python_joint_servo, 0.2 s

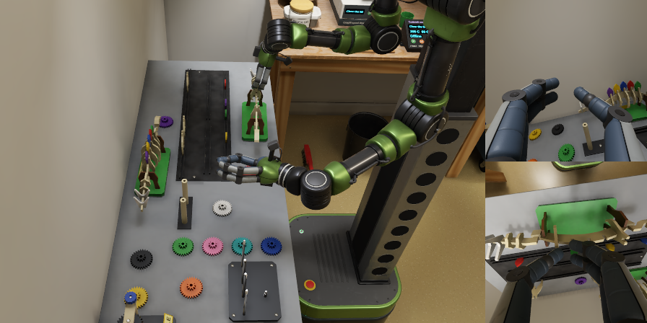R joints -10 -16 116 -37 -96 -79, 400 -226 1002, 22 7 -97, 3 100 8, 8, tips 0 -13 145, 12 13 146, -12 13 146. L joints 31 -17 100 85 -71 -25, 525 280 1128, 99 -5 12, -1 -94 -34, 22, tips 0 20 145, 12 -19 147, -12 -19 147. Torso joints 830. Base. Camera 546 1059 1945, -6 -69 -72, -100 4 5
right.servo_j([-0.175, -0.278, 2.028, -0.647, -1.671, -1.371])
right.gripper.move(0.008)
right.move_thumb(0.000, -0.013, 0.145)
right.move_index(0.012, 0.013, 0.146)
right.move_middle(-0.012, 0.013, 0.146)
left.servo_j([0.550, -0.296, 1.748, 1.478, -1.246, -0.430])
left.gripper.move(0.022)
left.move_thumb(0.000, 0.020, 0.145)
left.move_index(0.012, -0.019, 0.147)
left.move_middle(-0.012, -0.019, 0.147)
torso.move(0.830)
base.move(0.000, 0.000, 0.000)

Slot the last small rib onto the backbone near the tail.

right.servo_j([-0.176, -0.275, 2.033, -0.644, -1.681, -1.378])
right.gripper.move(0.014)
right.move_thumb(0.000, -0.018, 0.148)
right.move_index(0.012, 0.012, 0.146)
right.move_middle(-0.012, 0.012, 0.146)
left.servo_j([0.549, -0.296, 1.750, 1.478, -1.245, -0.429])
